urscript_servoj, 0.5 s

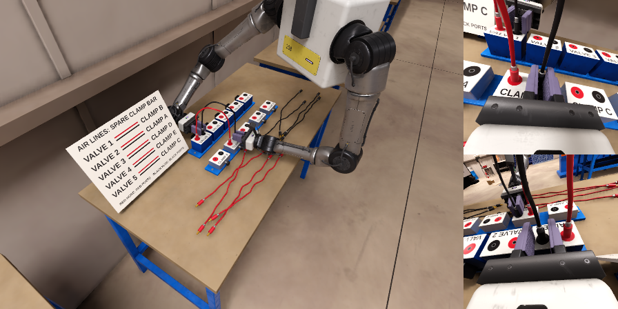R joints 43 32 -83 49 -30 94 -130, 425 -191 92, -51 86 -8, 86 51 0, 26. L joints -4 14 -62 90 48 12 137, 281 -110 65, 60 -80 -9, -80 -60 0, 12. Torso joints 552. Base. Camera 716 713 885, -31 -63 -71, -90 44 1
servoj([0.7556, 0.5501, -1.4411, 0.8480, -0.5224, 1.6395, -2.2617]) # right
rq_move(183) # right
servoj([-0.0686, 0.2422, -1.0745, 1.5698, 0.8353, 0.2146, 2.3886]) # left
rq_move(221) # left
set_torso([0.552])
set_base([0.000, 0.000, 0.0000])

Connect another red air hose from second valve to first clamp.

servoj([0.7586, 0.5485, -1.4399, 0.8340, -0.5225, 1.6519, -2.2646]) # right
servoj([-0.0743, 0.2528, -1.0730, 1.5823, 0.8363, 0.2141, 2.3878]) # left
rq_move(183) # left
set_base([0.000, 0.000, 0.0002])
